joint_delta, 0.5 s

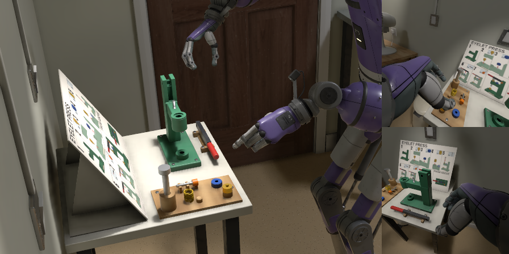R joints 21 70 -13 123 62 -44 47, 434 -234 187, 0 47 -88, 100 0 0, 50, tips 15 15 124, 21 79 126, 4 80 125, -12 80 122. L joints 3 25 -3 131 -2 -48 83, 455 211 164, 60 -48 -65, -72 -68 -16, 32, tips 15 -14 124, 15 -79 125, 6 -44 74, -10 -40 66. Torso joints 469. Base. Camera 832 1398 904, -18 -86 -49, -97 24 -7

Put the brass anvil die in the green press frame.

R577427444456471458477484t500510500i500490500m500490500r500490500 L581509465366558485507494t500496500i500503500m500501500r500500499 B500500500
